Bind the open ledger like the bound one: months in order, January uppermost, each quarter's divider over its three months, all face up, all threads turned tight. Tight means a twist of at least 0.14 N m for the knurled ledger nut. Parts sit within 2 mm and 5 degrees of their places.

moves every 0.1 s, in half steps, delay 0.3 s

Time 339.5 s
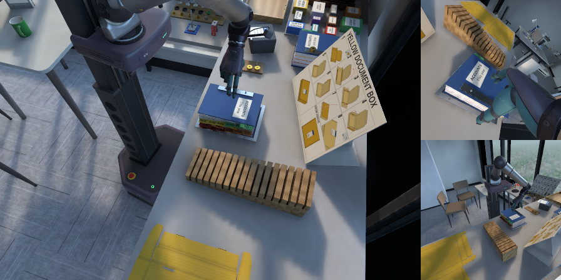C558 R520688433504600496470498405096t516490624i523605624m505601625r490540566l479539559e484578411

R513472532504504505500t500515501m500488500
R529462560506508506500t500512500i500489500m500488500
R543460586506510506500t500511500i500488500m500488500
R554470606504514505500t500512500i500488500m500488500
R561484618503516502500t500512500i500488500m500488500
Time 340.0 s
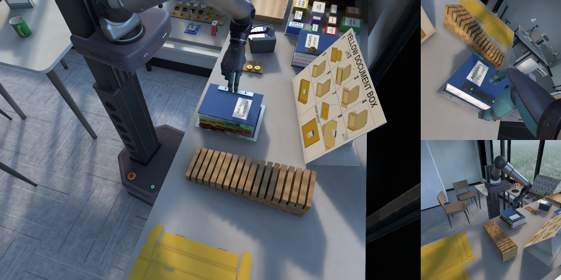C558 R521686435502600498468498405074t515502625i523590625m506593625r490540566l479539559e484578412

R564500624502518501500t500510500i500495500m500489500
R564516624500518500500t500503500i500495500m500495500
R562534621500518500500t500502500i500496500m500496500
R559550614501518498500t500499500i500499500m500499500
R554568602501516498500t500509498i500496499m500494498r500500498l500500499
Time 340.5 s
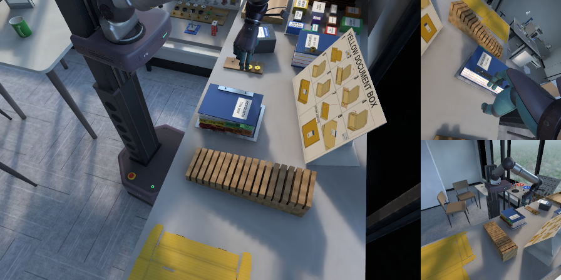C558 R533682457500600500459500409041t515519625i523575625m506574625r490540566l479539559e495583424

R547582588501516498500t500503500i500498500m500499500r500500499l500500501
R534588566501512498500t500509498i500495499m500496499r500500498l500500499
R521582546499510497500t500498501i500501501m500502501r500500501l500500501
R510560525
hold
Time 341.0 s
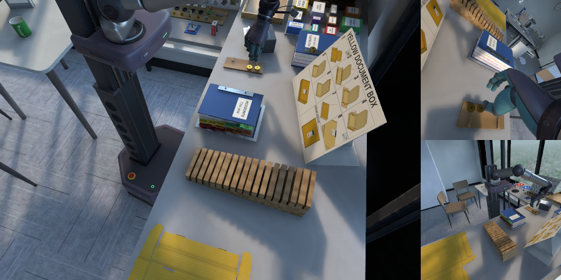C558 R546694479499600500448500414031t515524624i523570625m506570625r490540565l479539559e507599444

Ri500501500
hold
hold
hold
R497514501502498501500
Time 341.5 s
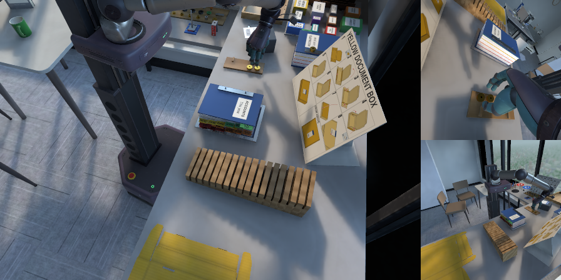C558 R548704483500600500445500416034t515522625i523571626m506571625r490540566l478539560e510609451

R497530501
R497542501
R496544500
R496540500
R496532500
hold
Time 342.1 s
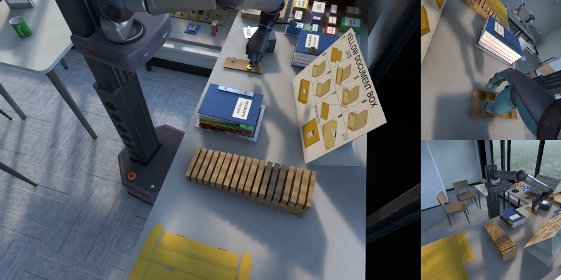C558 R548709484500600500446500416034t515522625i523571626m506571625r490540566l478539560e510611452

R498510499
R498502499
hold
hold
Rt500506500i500494500m500494500
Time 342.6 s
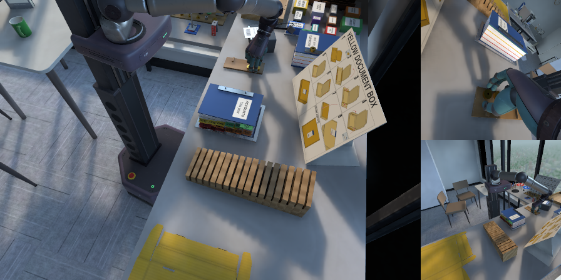C558 R548714484500600500446500416034t515522625i523571626m506571625r490540566l478539560e510615453

Rm500490500
Rt500506500i500494500m500495500
Rt500506500i500494500m500495500
Rt499503500i500497500m500499500
Rt500507498i500496499m500496499r500500499l501500499
Rt501514495i499493497m500494497r500500497l501500497
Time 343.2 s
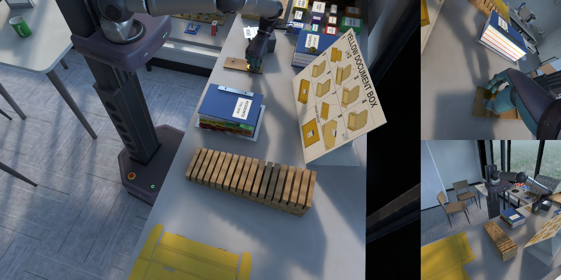C558 R548714484500600500446500416021t516528625i523565626m506564625r490540566l478539560e510616453

hold
Rt501512497i499491498m499494498r500500497l501500497
Rt501512497i499491498r500500497l501500497
Rt502514496i498490497m499494498
Rt502513496i498491497m500495498r500500497l500500498
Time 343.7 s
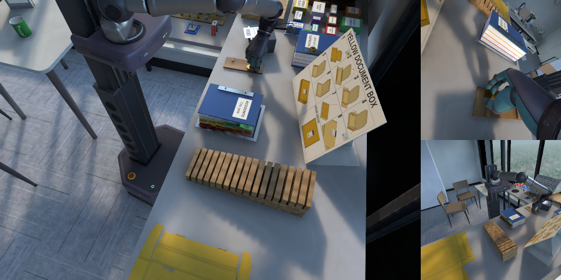C558 R548714484500600500446500416016t515531624i524564625m507560624r490540563l479539557e510616453

R496496500t502512497i499492498m500496499l500500498
R496488500t501511497m500497499r500501497l500501498
R497474498500498500500t501510498i499493498l500501498
R495454497500490500500t501509498m500497499r500501498
R493434493500478500500t502508498m500498499r500501499l500501499
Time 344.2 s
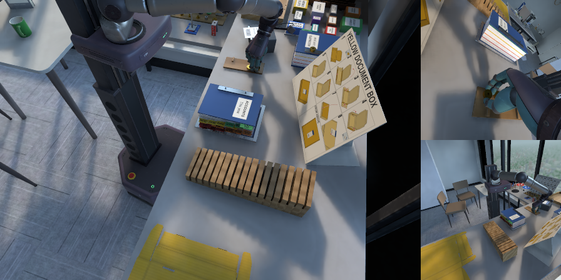C558 R548714484500600500446500416016t515531624i524563626m506560625r490540559l479539553e510616453

R486416484500458500500t502507498i499495498r500502499
R481406474500440500500t502506498m500499499l500501500e480410457
R476406459500422500500r499501501l500500501
R474412446500410500500t501510497i499494498m500498499
R471422433500404500500t502514496i498491498m500496499
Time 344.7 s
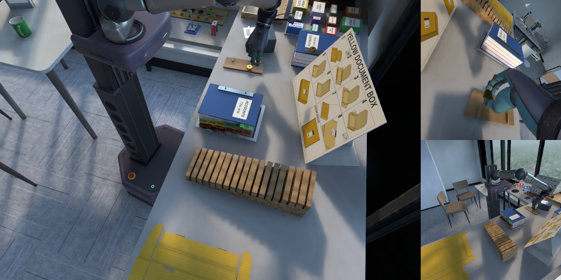C558 R547705483500600501455500411016t515530624i524563626m506560625r490542557l478541552e509607450

R469432422500402500500t502519495i498489497m500493498r500500499l500501499
R467442413500402500500t503519494i498488496m500493497
R466454406500400500500t502517495i498488496
R464466402500400500500t502514496i498490497m500495498r500501499e397420389
R463476400498400499500t502513496i499491497m500496498e385430389
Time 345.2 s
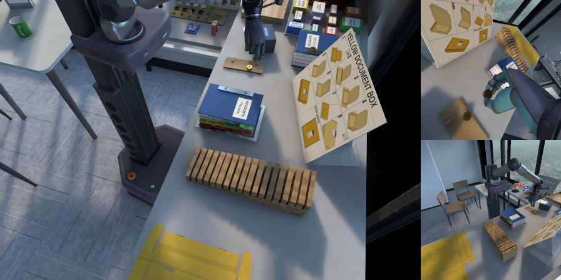C558 R542687470500600501521501402015t515531624i524563626m506559625r490542557l478542552e500586436

R463486397500400500500t502511497i499492498m500497499e376442393
R463494397500402500500t502510497i499493498e370452398
R463504397500408500500m500498499e373468405
R463514400500416500500t501509498
R467522409500434500500
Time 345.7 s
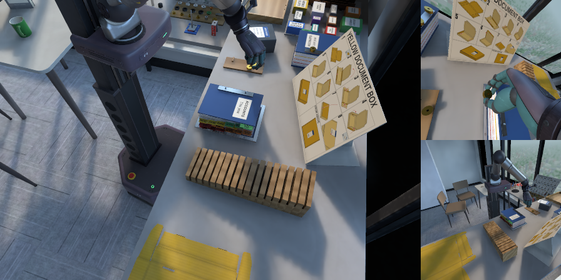C558 R537681452500600501574501433015t515531624i524563626m506559625r490543556l478542551e479569414

R472524424501454498500
R481518451501474498500
R490510475
Rt502508498m500498500
Rt502506499i499494499m500499500
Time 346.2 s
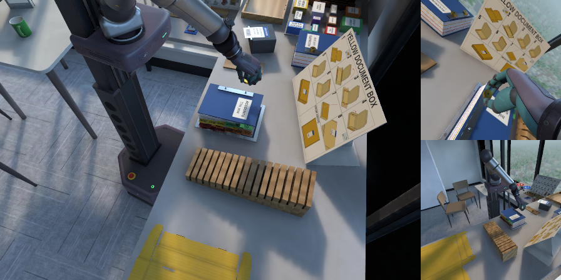C558 R530685432499600500598501483016t515530624i524563626m506560625r490543556l478542551e458566399

Rr500499501l501499501
Ri499495498r500499502
R498500499t501505499i499496499m500500499r500499502l501499502
R499508497r500499502
R500516496i499496499l500500502
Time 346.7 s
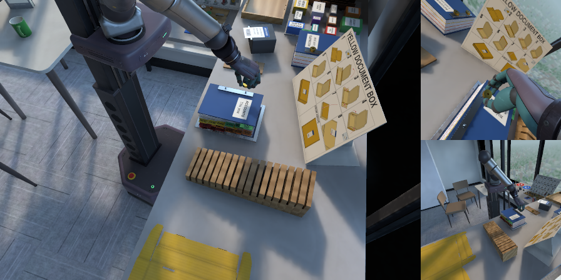C558 R529686430500600500599500486017t516530625i524563626m506560625r490543557l478541552e456567396

R500524496r500500501
R500526496
R498522499
R498518499t501506498i499495498m500499500
R497514501
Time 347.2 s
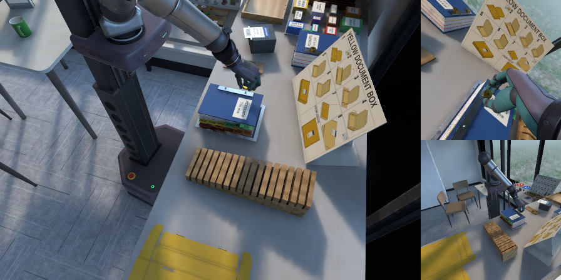C558 R530688429500600500599501486017t516530625i524564626m506560624r490542560l478541554e457569395

R497510501
R497506501t501509498i499493499m500498500r500500499l501500499
Rt501512497i499492498m500497499r500501498l501500498
R497502501i499491498m500496499r500501497l500501498
Rt501510497l500501498
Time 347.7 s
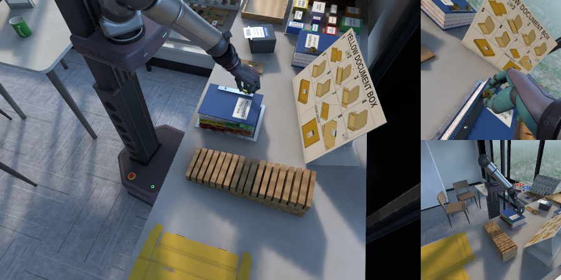C558 R530692429500600500599500486017t516530624i524564625m506560625r490542560l478541554e458573392

Rt502509498i499492498m500497499
Rt502507498i499493498m500498499r500501499
hold
Rt501506498i498494498
R497498501500508500500t501508498i498492498e501506498
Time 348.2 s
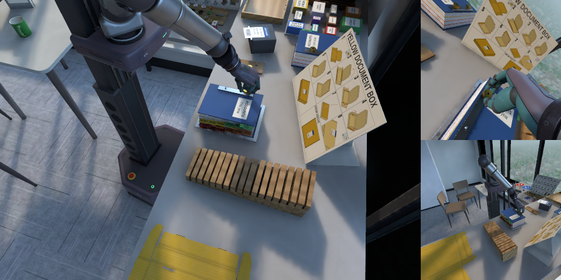C558 R530692429500600500599500486016t516531624i524564626m506560625r490543557l478542552e458574392

R498498503500522500500t502511497i498491497m500496498e510510499
R498498503500552500500t502513496i499490497m500495498
R498498503500586500500
R499498502500614500500t503514496e580528533
R499498502497628501500i498491497
R499496502497636501500e595542547
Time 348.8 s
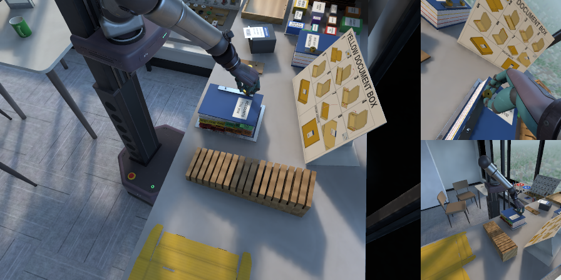C558 R530693429500600500597500475016t515531624i524563626m506560625r490543556l478542551e460576392

R499496502497638501500
R499496502497640501500
R497496501499640502500t506514496i499494498m500497499l500500499
R499496502499640502500e558556529
R500496500499640502500
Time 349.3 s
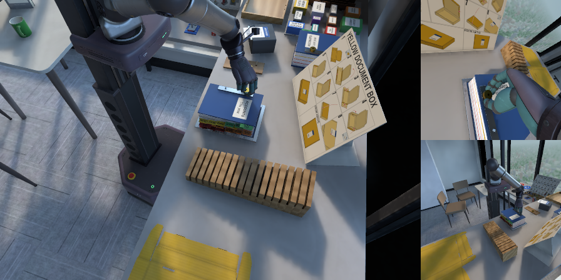C558 R530693429500600501545501411016t514529624i523561625m506559625r490543556l478542551e476582399

R500496500499640502500
R499496497499640502500
R499496497499640502500
R500496496499640502500i499493498e501550479
R500498496499640502500
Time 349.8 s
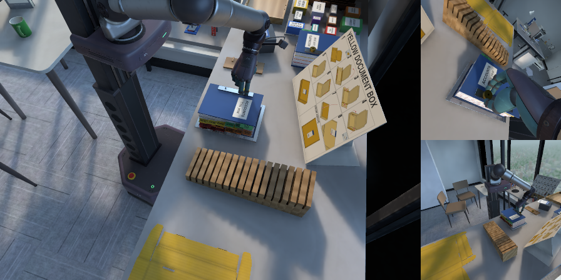C558 R530693430500600501461501408016t514529624i523562625m506559625r490543556l478542551e487592405

R499498494499640502500
R499496494499640502500
R497496493500640500500
R497496493500640500500t507514496
R497496493500640500500
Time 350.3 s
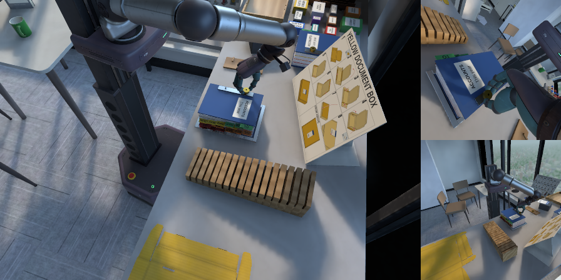C558 R530693430500600500401500488016t514530624i524562625m507559625r490543556l478542551e488601401

R495498492499642502500e406508423
R495498492499642502500e389518417
R494496494500642500500e376520419
R494496494500642500500e372506430
R493496496503618499500e392506447
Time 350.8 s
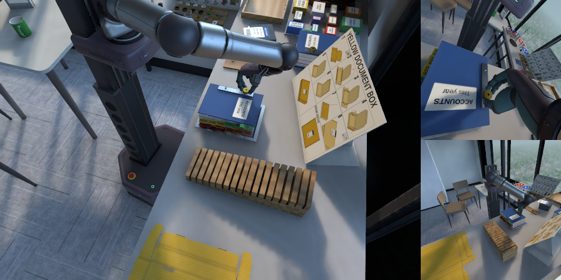C558 R530693430500600500433500574016t515530624i524562625m507559625r490543556l478542551e476603389

R493496496503576499500e428506467
R492496497503538499500i498492497m499495497e461506483
Re481500493
hold
Rt507516496i499490497m500493498
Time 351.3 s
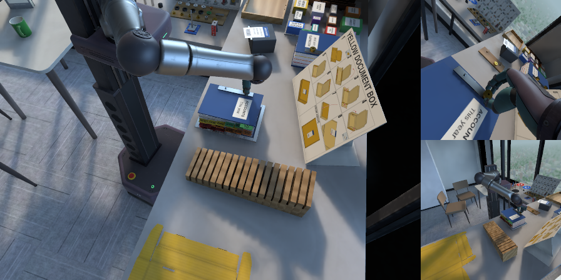C558 R531693430499600500512500599016t515530624i524563626m507560625r490543556l478542551e454605376

Rt507518494i499488496m500492497
R497498501t507519494
hold
hold
hold
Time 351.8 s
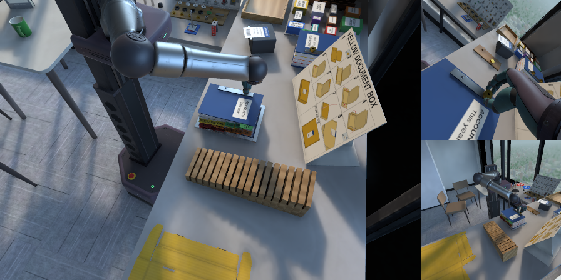C558 R530693430500600500519500598016t516531624i523563625m506560625r490543556l478542551e452605376

R493498500500498500500t504517494i498489496m500494497
R491498499500496500500t502508498i499495499m500497499
R491498499500482500500t500499500i500501500m500501500
R492498497500462500500t501498500i500503500m500503500
R492498497500424500500t501496500i500504500m500504500
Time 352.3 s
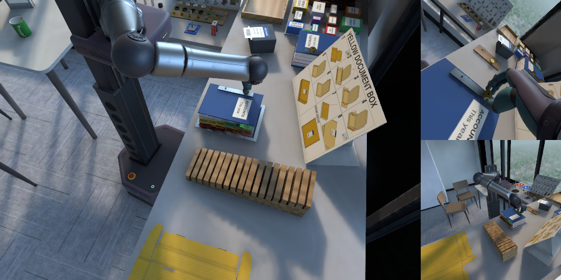C558 R531693430500600500518500598015t516531624i523563625m506559625r490543556l478542551e453605376

R497500498500390500500t500494500i500506500m500508500r500499502l500499501
R498500499500366500500t499496500i501503500m501507500r500498506l501498505
R500500500500356500500m501505500r500499504l500499504
R500498500500352500500t499500500m501501500r500497504l500500504
R499498502500350500500m500499500r500498504l501499504
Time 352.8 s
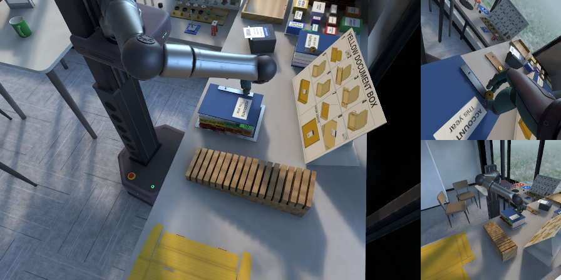C558 R530692429500600500484500599026t516526624i523568626m505566625r490543557l478542551e460609378

R499498502499350502500r500499504l501499504
R499498502499348502500r500500502e572470573
R500496500499348502500r500500502e558452569
R498496499499348502500r500500501l500500501
R498496499500350500500
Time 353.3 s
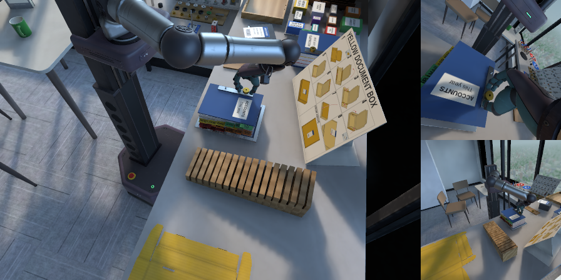C558 R530693430501600501408500538030t515524624i524569626m506570625r490540564l479539558e480611391

R498498499500350500500
R498498499500350500500
R498498499498350499500
R497498501498350499500e466446486
R497496501500350500500
